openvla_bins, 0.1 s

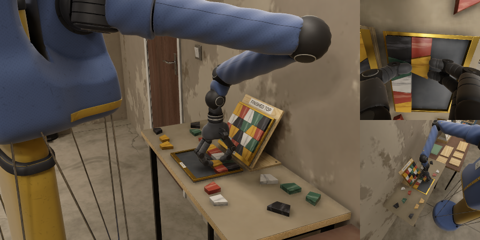R 143 170 1444, 4 94 33, -94 15 -31, 35, tips 0 -29 159, 15 29 160, -15 28 161. Base. Camera 669, -4 -94 -33

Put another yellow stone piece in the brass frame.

127 121 130 128 121 126 64 128 127 128 128 129 128 128 129 128 128 128 128
